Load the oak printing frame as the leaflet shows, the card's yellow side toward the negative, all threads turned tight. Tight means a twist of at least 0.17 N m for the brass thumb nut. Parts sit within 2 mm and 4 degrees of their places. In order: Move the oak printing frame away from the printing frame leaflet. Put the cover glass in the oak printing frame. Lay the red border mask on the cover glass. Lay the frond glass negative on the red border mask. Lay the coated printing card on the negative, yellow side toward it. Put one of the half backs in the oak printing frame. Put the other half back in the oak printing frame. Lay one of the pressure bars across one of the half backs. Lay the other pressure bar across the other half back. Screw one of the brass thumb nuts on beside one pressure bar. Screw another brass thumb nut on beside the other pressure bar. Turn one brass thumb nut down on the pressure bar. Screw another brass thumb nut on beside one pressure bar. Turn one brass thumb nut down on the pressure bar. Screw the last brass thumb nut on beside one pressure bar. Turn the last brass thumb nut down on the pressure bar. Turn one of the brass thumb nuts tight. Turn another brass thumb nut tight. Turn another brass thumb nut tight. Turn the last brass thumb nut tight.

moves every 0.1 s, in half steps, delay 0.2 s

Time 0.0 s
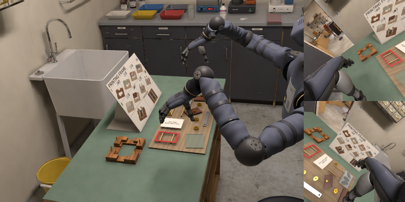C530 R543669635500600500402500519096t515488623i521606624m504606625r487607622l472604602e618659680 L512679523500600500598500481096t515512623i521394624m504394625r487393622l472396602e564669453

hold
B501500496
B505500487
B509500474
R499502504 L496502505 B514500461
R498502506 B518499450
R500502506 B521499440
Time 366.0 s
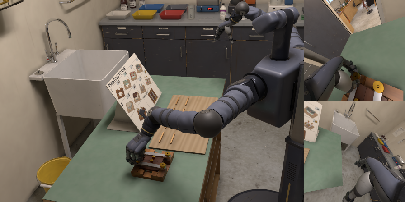C530 R592669707500600500434500576096t515488623i521606624m504606625r487607622l472604602e679659696 L466728522501600498592500539017t514470624i524437626m507438625r490460561l479461555e537653472

L502500501502576501500i498509497r500499497l500499498
L500500500502560501500
L500500500500552500500
L500500500500550500500t500490498i499507498m499504499r499499499l500499499
L500500500500552500500e506544485
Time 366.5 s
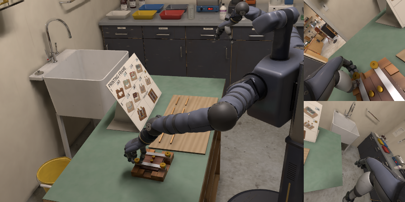C530 R592669707500600500434500576096t515488623i521606624m504606625r487607622l472604602e679659696 L466728522501600499593499465017t516469624i523436626m507438625r490459557l479459552e546644470

L500500500501558498500r500499499l500499499
L500500500501562498500t500488497i499508498m500504498r500498499
L502500501500564500500t500489497
L502500501500578500500
L502500501501594498500
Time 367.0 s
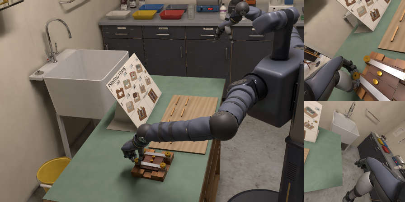C530 R592669707500600500434500576096t515488623i521606624m504606625r487607622l472604602e679659696 L466728522501600499564499423018t516470624i524436626m506438625r490458556l478458551e545654467

L500500500501606498500
L500500500500612500500
L502500501498614499500
L502500499499614498500t501487496i499509497
L501500498499612498500t501486496m500506498
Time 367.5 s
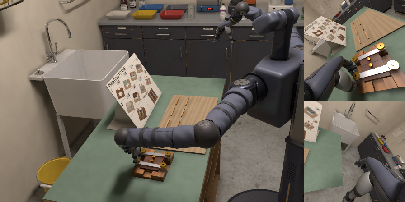C530 R592669707500600500434500576096t515488623i521606624m504606625r487607622l472604602e679659696 L466728523500600499482499402018t515469624i524436626m506438625r490457556l478458551e531665475

L501500498498612499500t502484495i499510497
L502500499498612499500
L502500499498612499500t501485496
L501500498496580499500
L501498498496534499500
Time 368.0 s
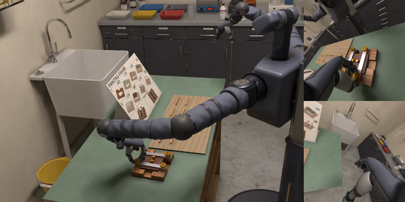C530 R592669707500600500434500576096t515488623i521606624m504606625r487607622l472604602e679659696 L466728523500600500406500467017t515469624i524436626m506438625r490457556l478458551e513668493

hold
L501500498500500500500
hold
hold
L500500500500498500500t501492498i499505499m500503499
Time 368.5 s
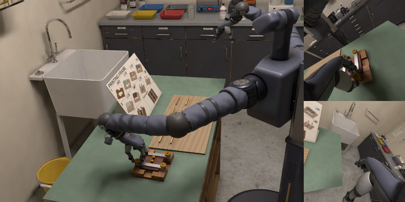C530 R592669707500600500434500576096t515488623i521606624m504606625r487607622l472604602e679659696 L466728523500600499400500502017t515469625i524436626m506438625r490457556l478458551e511669497

Lt500499500i500501500m500501500
L501500498500496500500t500501500i500499500m500499500
L501500498500486500500t500502500i500498500m500497500
L500498500500450500500t500503500i500496500m500496500
L500496500499412502500t500507500i500493500m500493500r500501502l500501501
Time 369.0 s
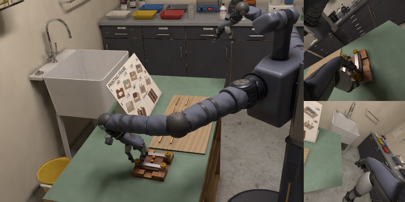C530 R592669707500600500434500576096t515488623i521606624m504606625r487607622l472604602e679659696 L466728523500600499400500499020t514471625i525435626m506437625r490457556l478458551e511669496

L501496498499392502500t500506500i499495500r500502504l500502503
Re499500502 L501496498501388502500t501503500r500503505l501502506e553492436
L501498498501388502500r500501506l500501504
L502498501502388501500m501500500l500500502
L502498501502388501500r500499503l500500502e584492430
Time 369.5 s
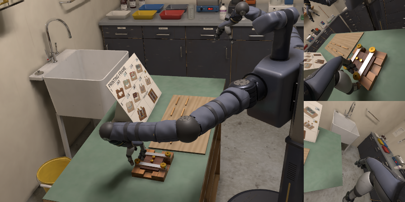C530 R592669707500600500434500576096t515488623i521606624m504606625r487607622l472604602e679659696 L466727522500600498435499424034t515478625i524429626m506429625r490459561l478460555e518667486

L502498501501388502500r500500502
L502500501501390504500
L502498501501394502500r500501501l501500501
L501498502501410502500r500501501
L499498502501428502500
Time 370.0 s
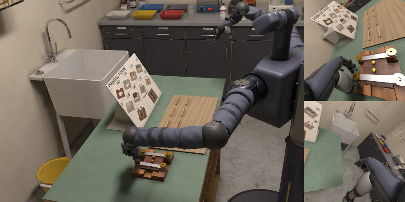C530 R592669707500600500434500576096t515488623i521606624m504606625r487607622l472604602e679659696 L466727522501600498532498405033t515477625i524429626m507430625r490459565l478460558e539663470

L499498502499436502500l500501501e519450499
L500500500499440502500
L501500502499442502500
L503500503502444501500e498474508
L501498502502446501500
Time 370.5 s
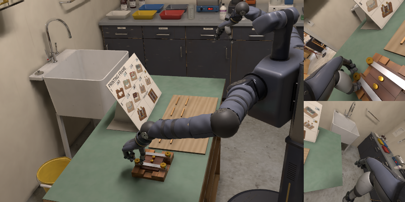C530 R592669707500600500434500576096t515488623i521606624m504606625r487607622l472604602e679659696 L466727522501600498583498445033t515477625i524429626m507430625r490460566l479461559e547650468

L498498499499442502500
L498502499499430502500
L498500501499418502500e469532506
L498500501499408502500
L498504499500398500500
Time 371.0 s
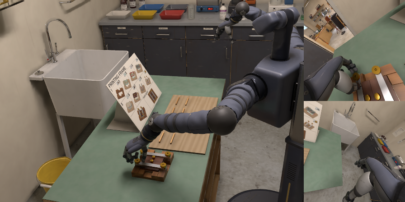C530 R592669707500600500434500576096t515488623i521606624m504606625r487607622l472604602e679659696 L467727522501600499600499500033t515477625i524429626m507430625r490460566l478461559e545648469

L500504500498418499500
L502502501498460499500
hold
L502500499
hold
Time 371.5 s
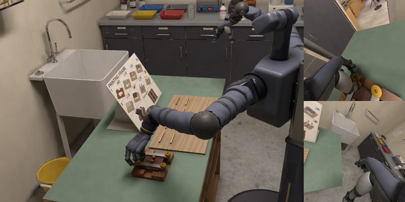C530 R592669707500600500434500576096t515488623i521606624m504606625r487607622l472604602e679659696 L466728523500600499581501559033t515477625i524429626m507430625r490460566l478461559e533656475

hold
hold
hold
hold
Lt500493500i500507500m500505500
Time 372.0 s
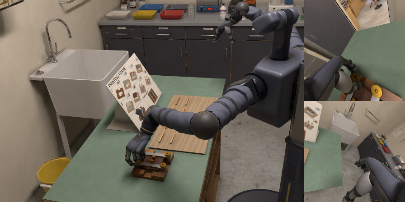C530 R592669707500600500434500576096t515488623i521606624m504606625r487607622l472604602e679659696 L466728523500600499581500559033t515477625i524429626m507430625r490460566l478461559e533656475

hold
Lt500493500i500508500m500505500
Lt500494500i500507500m500505500
Lt500499499i500507499m500505500
Lt500495498i500504498m500502499
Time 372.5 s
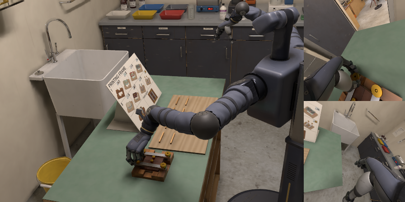C530 R592669707500600500434500576096t515488623i521606624m504606625r487607622l472604602e679659696 L466728523500600499581500559021t515471625i524437626m507435626r490460566l478461559e532656475

Lt501488497i499505498m499504498r500499498l500499498
Lt501482495i498507498m499506497r500500497l501500497
L502500501500510500500t501482494i498508497m499507497r500500497l501499497
L501500498500552500500t501482495i498510497m500508497r500500497l501499498
L501500498501590498500t501483495r500500497l501499498e563468468
L501498496501598498500i499508498r500500497l500500498
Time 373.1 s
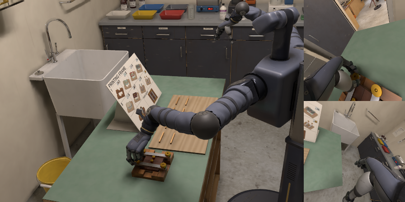C530 R592669707500600500434500576096t515488623i521606624m504606625r487607622l472604602e679659696 L466728523500600499583500556017t515469624i524438626m506436625r490460563l479461557e533656474

L501500496500594500500r500500497l500500498
L499500498502582501500
L499500498502564501500t499483495i498509497r500499497l500499498
L499500498502554501500e499468510
L499500498500550500500
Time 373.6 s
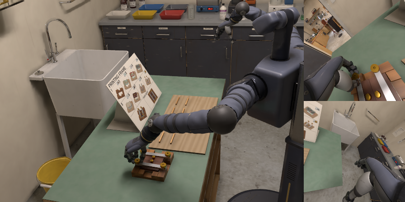C530 R592669707500600500434500576096t515488623i521606624m504606625r487607622l472604602e679659696 L467728523501600498598498478016t517469625i524439626m506436625r490460559l479460553e545647469

L497500497500550500500r499499499l500499499
L497500497500554500500
L497500497502558501500
L498500499502562499500t498483494i499508497r500498499
L498500501501572498500
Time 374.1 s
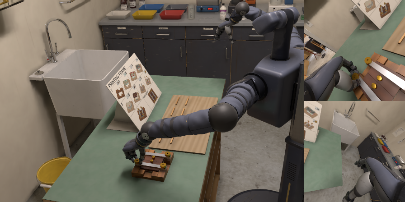C530 R593669707500600500434500576096t515488623i521606624m504606625r487607622l472604602e679659696 L467728522501600498576498435016t516469625i524439626m506437625r490458556l478458551e546648469

L498500501501588498500
L498500501501604498500
L498500501501612498500
L497498503501614498500
L497498503501614498500
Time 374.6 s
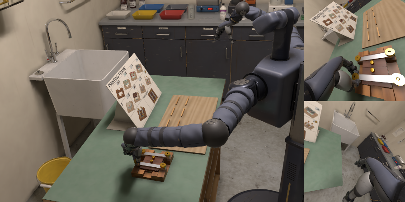C530 R593669707500600500434500576096t515488623i521606624m504606625r487607622l472604602e679659696 L467728522500600498512498401016t516469624i524440625m506437625r490457556l478458551e537662471

L497498503501614498500
L499498504501614498500
L501498504499614498500
L501500502499614498500
L501498502499596496500
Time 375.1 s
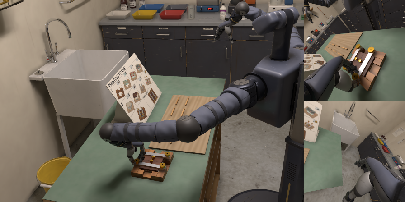C530 R592669707500600500434500576096t515488623i521606624m504606625r487607622l472604602e679659696 L466728522499600499420499441016t516469624i524440625m506436625r490457556l478458551e517667488

L501498502499552498500
L501498502498518499500
hold
hold
L502498501500498500500t500490497i499504499m500505498
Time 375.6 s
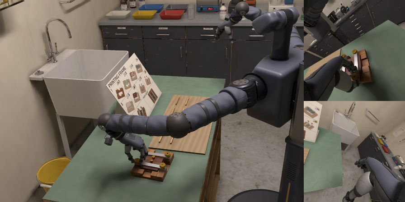C530 R592669707500600500434500576096t515488623i521606624m504606625r487607622l472604602e679659696 L466728522500600499400500502016t515469624i524440625m506437625r490457556l478458551e511669496

Lt500498500i500501500m500501500
L502498501500496500500t500501500i500499500m500499500
L502498501500486500500t500502500i500498500m500497500
L500498500500450500500t500503500i500496500m500496500
L500496500500412500500t500505500i500492500m500494500r500501501l500501501
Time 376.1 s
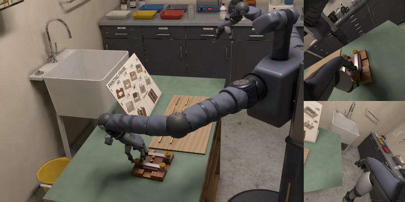C530 R592669707500600500434500576096t515488623i521606624m504606625r487607622l472604602e679659696 L466728522500600499400500500019t515472625i525439625m506436626r490457556l478458551e511669496

L501496498499392502500i500491500r500501502l500500503
Re499500502 L501496498499388502500i499494500r500502506l500501504e553490436
L502498499501388502500r500501504l501503504
L502500501501388502500r500501506l501502504
L501500498502388501500r500501505l501501503e584492430
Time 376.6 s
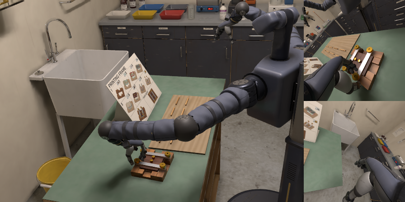C530 R592669707500600500434500576096t515488623i521606624m504606625r487607622l472604602e679659696 L466727522500600498428498431033t515477625i524429625m506429625r490458559l478459554e518667486

L500498500501388502500r500501503
L502498501501390502500r500500502l500500502
L502498501501394502500
L502498501501410504500
L502498501499428504500
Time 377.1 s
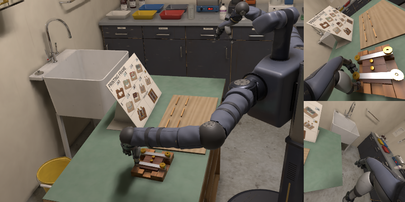C530 R592669707500600500434500576096t515488623i521606624m504606625r487607622l472604602e679659696 L466727522501600498523498403033t515477625i524429625m506429625r490460565l479461559e539663470

L499500502499436502500
L499500502501440502500e506448508
L502500501502444501500
L501500502500446500500e498474508
L501500502500446500500
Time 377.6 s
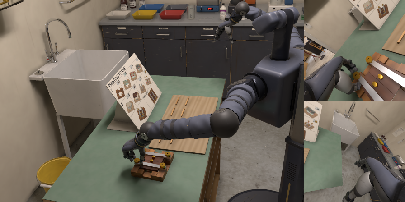C530 R592669707500600500434500576096t515488623i521606624m504606625r487607622l472604602e679659696 L466727522500600498580499441033t515477625i524429625m506429625r490460566l478461560e547649468

L499500502499440502500
L498500499499428502500
L498498499499418502500e472530505
L498500499499408502500
L498504501499398502500
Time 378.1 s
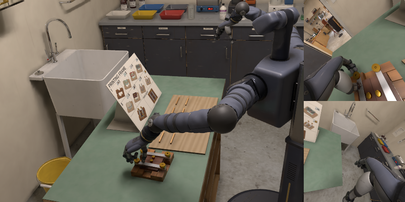C530 R592669707500600500434500576096t515488623i521606624m504606625r487607622l472604602e679659696 L467727522501600499600499492033t515477625i524429625m506429625r490460566l478461560e545648469

L499504502499420502500
L499502502498462499500
hold
L502500499
hold
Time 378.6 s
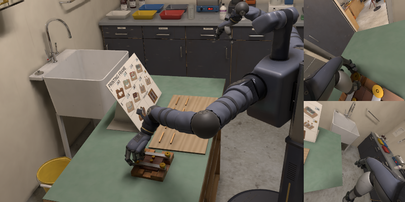C530 R592669707500600500434500576096t515488623i521606624m504606625r487607622l472604602e679659696 L466728523500600499582501558033t515477625i524429625m506429625r490460566l478461560e533655475

hold
hold
hold
hold
L500500500
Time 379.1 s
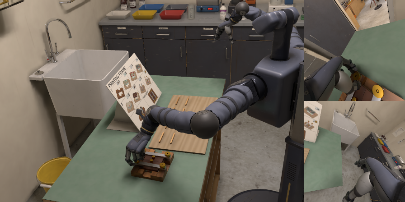C530 R592669707500600500434500576096t515488623i521606624m504606625r487607622l472604602e679659696 L466728522500600499581501558033t515477625i524429625m506429625r490460566l478461560e532655475

L497500503
hold
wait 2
Lt500494500i500504500m500505500
Lt500493500i500505500
Lt500493500i500505500m500505500
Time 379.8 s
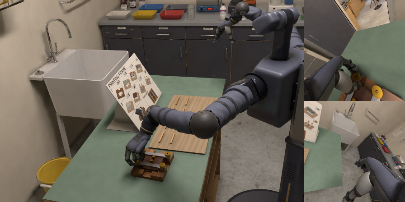C530 R592669707500600500434500576096t515488623i521606624m504606625r487607622l472604602e679659696 L466728523500600499581501558033t515477625i524429625m506429625r490460566l478461560e532656475

Lt500497500i500505500m500505500
Lt500500499i500505500m500505500
Li500505500m500506500
Lt500497499i500501499m500501499
Lt501489498i500502499m500502498r500500499l501500499
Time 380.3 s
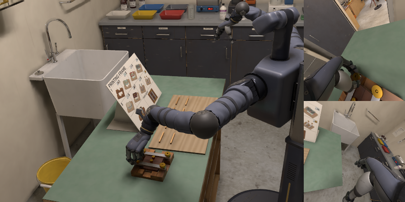C530 R592669707500600500434500576096t515488623i521606624m504606625r487607622l472604602e679659696 L466728523500600499581501558021t515472625i524437626m506437626r490460566l478461560e532656475

L502500501t502483496i499504498m500504497r500500497l501500497
Lt502481495i499507498m500507497
L500500500500506500500t501483495r500500497l501500497
L499500498501546498500i499508498r500500497
L499500498501588498500r500500497l500500498e561470467
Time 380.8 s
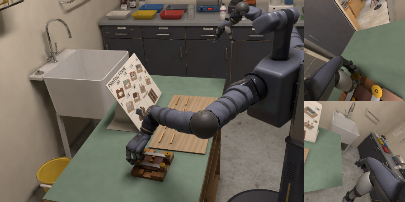C530 R592669707500600500434500576096t515488623i521606624m504606625r487607622l472604602e679659696 L466728523500600499582501558017t515470624i524437625m506438625r490460563l479461557e532656475

L501500498502598501500r500500497l500500498
L502500499502594499500
L501500498501584498500r500499497l500499498
L500500500502566501500
L501500498502554501500e502470509
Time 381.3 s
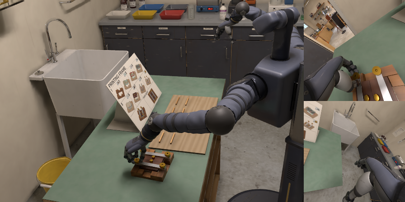C530 R592669707500600500434500576096t515488623i521606624m504606625r487607622l472604602e679659696 L466728523501600499599498486017t515469624i524437625m507438625r490460559l479461554e544649470

L501500498500550500500r499499498l500499499
L501500498500550500500
L501500498500552500500
L501500498500556500500r500498499l500499499
L500500500502560499500
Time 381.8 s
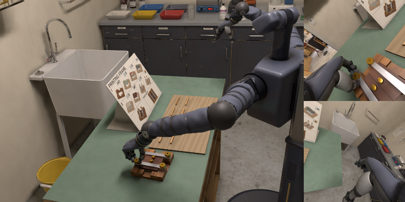C530 R592669707500600500434500576096t515488623i521606624m504606625r487607622l472604602e679659696 L466728523500600498580499440017t515469624i524437625m507438625r490458556l478459552e545645470

L500500500501566498500
L500500500501584498500
L500500500501602498500
L499500502501610498500
L499500502500612500500
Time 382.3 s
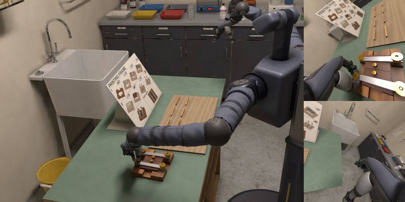C530 R592669707500600500434500576096t515488623i521606624m504606625r487607622l472604602e679659696 L466728523500600499525499403017t515469624i524437625m507437625r490457556l478458551e541660469

L502500501498612499500
L502500501499612498500
L500500500499614498500
L500500500498614499500
L502500501498610499500
